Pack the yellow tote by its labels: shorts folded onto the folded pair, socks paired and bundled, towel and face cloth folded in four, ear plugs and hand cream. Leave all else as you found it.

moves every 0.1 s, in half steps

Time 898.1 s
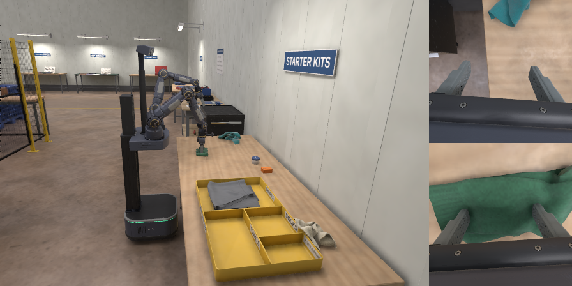C518 R476695795500600500500500400092e447568771 L476614912537593501502500400084e379542894

hold
R498502498500500500494
hold
R498504498500500500493
R498504498500500500504
hold
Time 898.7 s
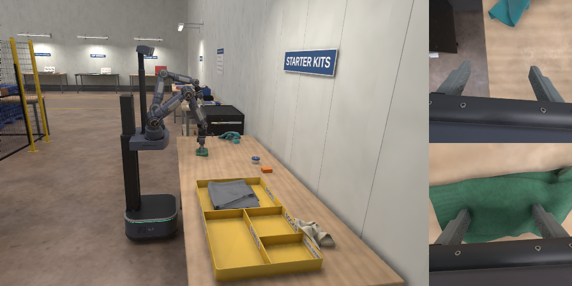C518 R476695795500600500500500400091e447568771 L476614912538593501502500400084e379542894

hold
R497504496500500500493
hold
hold
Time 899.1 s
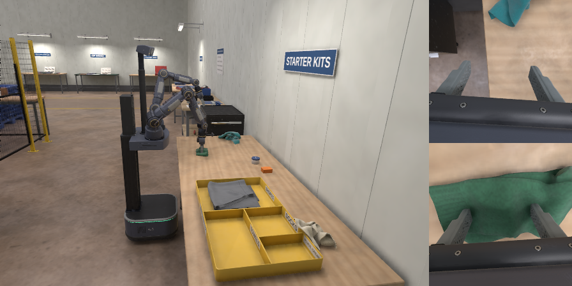C518 R476695795500600500500500400080e447568771 L476614912538593501502500400084e379542894

hold
R496502499500500502494
hold
R498504498
